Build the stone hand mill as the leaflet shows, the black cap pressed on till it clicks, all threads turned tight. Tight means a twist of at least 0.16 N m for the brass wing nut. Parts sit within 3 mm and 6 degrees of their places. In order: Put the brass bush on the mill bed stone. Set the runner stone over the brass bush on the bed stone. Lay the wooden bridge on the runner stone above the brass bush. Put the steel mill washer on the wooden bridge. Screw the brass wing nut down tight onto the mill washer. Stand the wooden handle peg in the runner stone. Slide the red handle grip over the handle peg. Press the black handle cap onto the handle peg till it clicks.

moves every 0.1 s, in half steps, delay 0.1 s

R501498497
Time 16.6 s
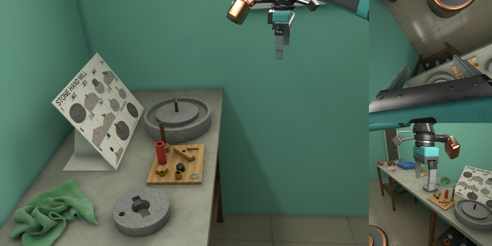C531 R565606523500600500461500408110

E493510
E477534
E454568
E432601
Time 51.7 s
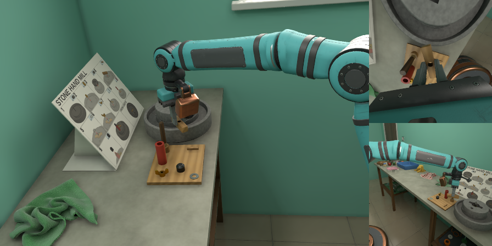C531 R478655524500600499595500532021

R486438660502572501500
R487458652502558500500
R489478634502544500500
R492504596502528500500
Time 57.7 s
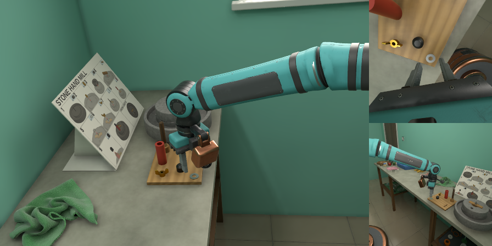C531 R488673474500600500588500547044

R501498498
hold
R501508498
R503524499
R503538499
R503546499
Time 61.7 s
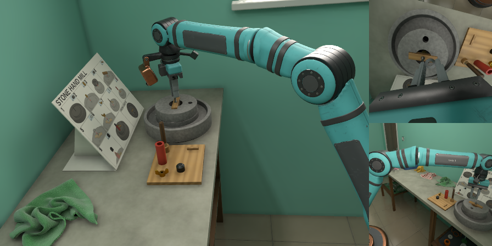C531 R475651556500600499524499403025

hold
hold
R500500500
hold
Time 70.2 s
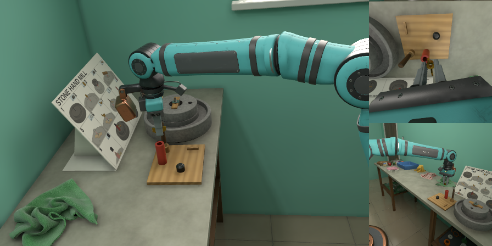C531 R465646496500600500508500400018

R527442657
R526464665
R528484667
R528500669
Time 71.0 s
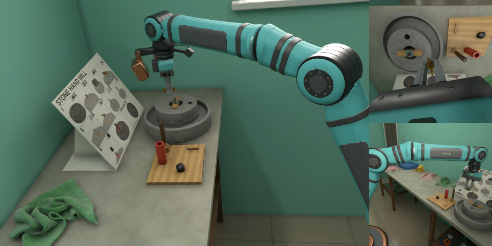C531 R473643546500600499508499400018

R517558592
R511552557
R506534525
R503518508
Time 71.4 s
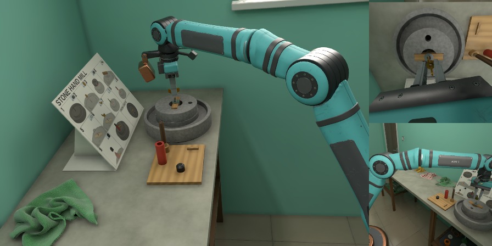C531 R475651558500600500508500400018

R502506502
hold
hold
hold
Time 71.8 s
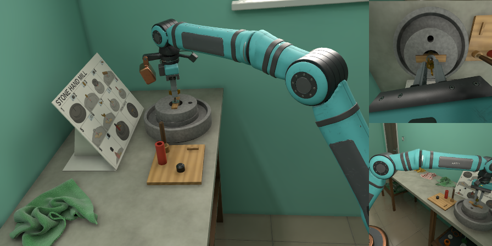C531 R475652559500600500508500400018

hold
hold
hold
R500496494
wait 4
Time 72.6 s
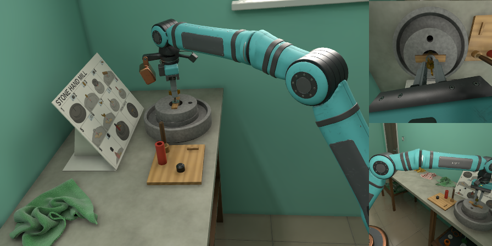C531 R475652558500600500508500400018

R500504498
R500514498
R502522498
R502524498500508500500
R502518498500546500500
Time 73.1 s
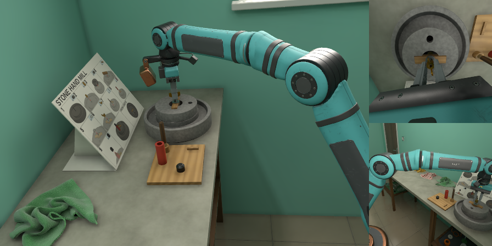C531 R475656558500600500508500400018

R500510498500592500500
R500502498500628500500
R502498498502646500500
R501498498502652499500
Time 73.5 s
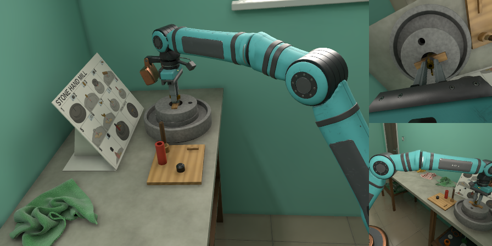C531 R475657558500600499453500411018

R501498497503648501500
R500498497501610502500
hold
R501498498500528500500
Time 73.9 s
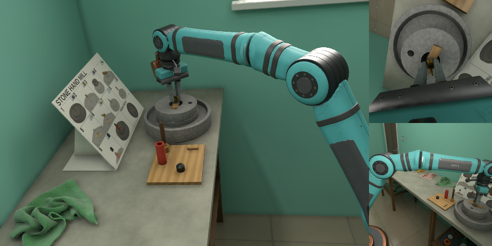C531 R475657558500600500409500457018

hold
hold
hold
R501498498500500500530
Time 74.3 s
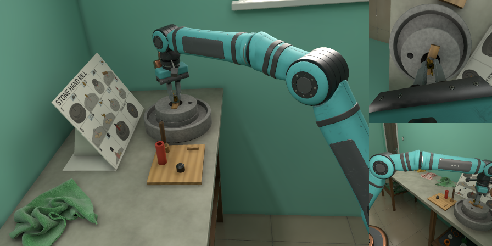C531 R475657558500600500408500461018

hold
hold
hold
hold
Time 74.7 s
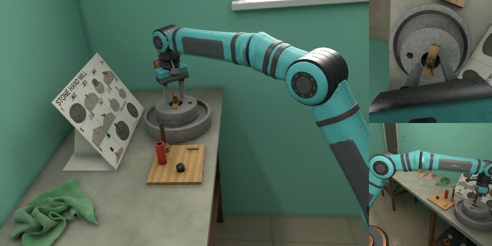C531 R475657559500600500408500461048

R505496498
R507496505
R506494533500492500500
R508496560500482500500
R524498567500474500500
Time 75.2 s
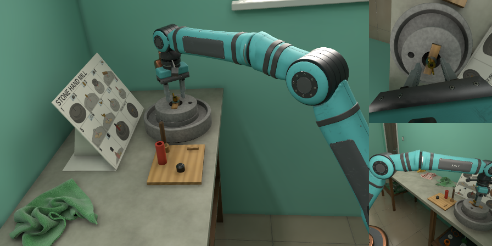C531 R476657561500600500408500460048

R545498551500472500500
R563496512502472501500
R570494473502470501500
R550494441502470501500
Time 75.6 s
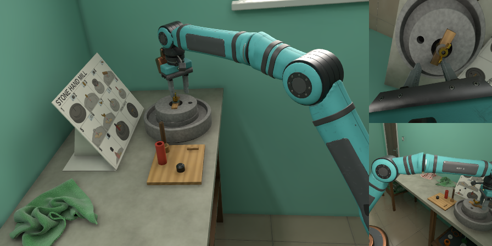C531 R482657568500600500415500447049

R522494426501470498500
R482496436501470498500
R446498458500470500500
R426500498500470500500
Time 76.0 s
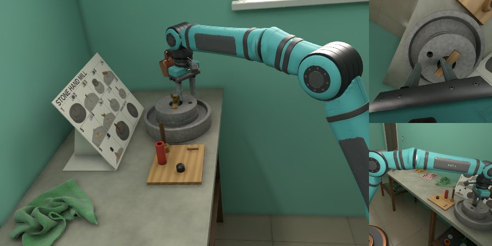C531 R485657559500600501425500434047

R421498533500470500500
R441498562500470500500
R470498577500470500500
R516498565500470500500
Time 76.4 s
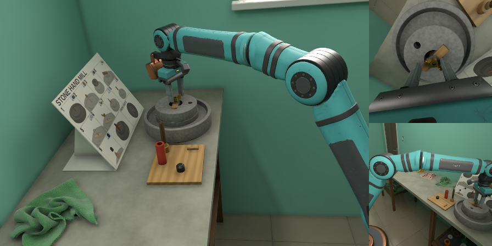C531 R474657564500600500437500423048

R552496541500470500500
R571496503500472500500
R573496469500472500500
R546496442500470500500
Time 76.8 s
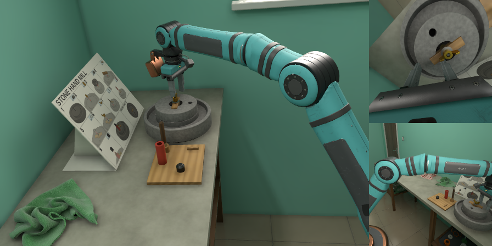C531 R480657570500600500450500414048

R514496430500470500500
R468498440500470500500
R431498463500470500500
R413498499500470500500
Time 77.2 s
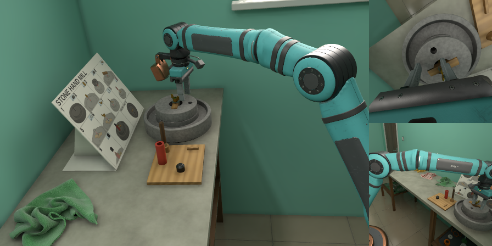C531 R482657561500600500464500407047

R415498531500470500500
R444498555500470500500
R481498567501470502500
R529496557500472502500
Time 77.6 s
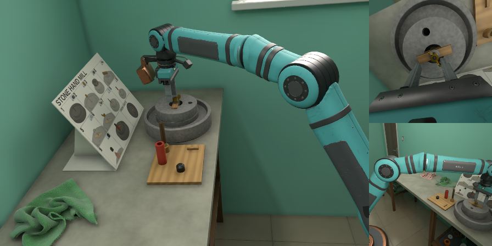C531 R470657565501600500480500402049

R563496535500472502500
R577496499500470500500
R571496468500470500500
R536496441500470500500
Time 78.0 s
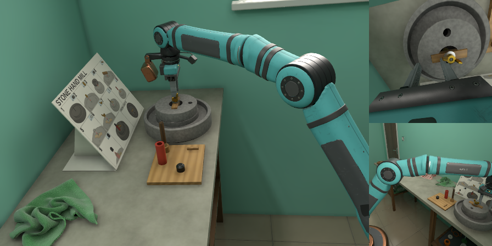C531 R478657570500600500495500400048

R496496430500470500500
R451498439500470500500
R420498460500470498500
R412498494500470500500
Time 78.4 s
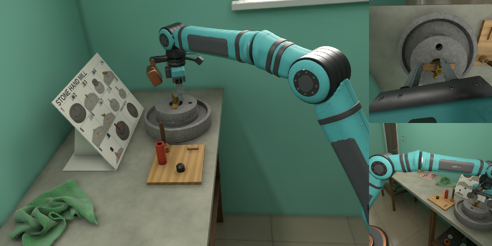C531 R477657561500600500512500401048

R420500523500470500500
R460498552500470500500
R500496564500472500500
R543496555500472500500
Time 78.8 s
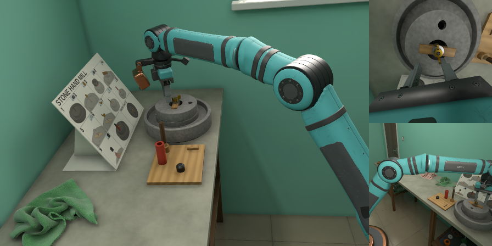C531 R466657565500600500528500404049

R571496534500472500500
R573496496500470500500
R559496463502470501500
R522496435502470501500
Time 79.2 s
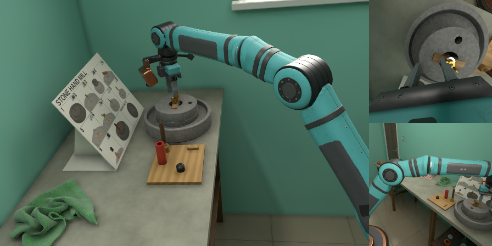C531 R476658570500600500542499409048

R482496422500470500500
R444496431500470500500
R426498449500472500500
R455498471500478500500
